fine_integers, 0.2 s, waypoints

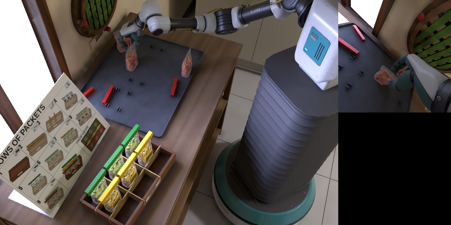R 508 -561 930, -2 3 -100, 76 -65 -4, 31, tips 15 24 125, 23 69 126, 7 70 125, -10 40 66, -22 39 59. Base. Camera 880 533 2044, -26 -52 -82, -89 45 0
50768,-56128,93007,-28206,-13042,160,3066,1530,2387,12453,2336,6925,12556,665,6980,12536,-974,4023,6580,-2155,3894,5948,0,0,0

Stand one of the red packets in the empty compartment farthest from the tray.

50737,-56054,92099,-28219,-13047,162,3044,1502,2351,12468,2376,6896,12527,586,6994,12540,-974,4029,6658,-2136,3894,5953,-1,1,3
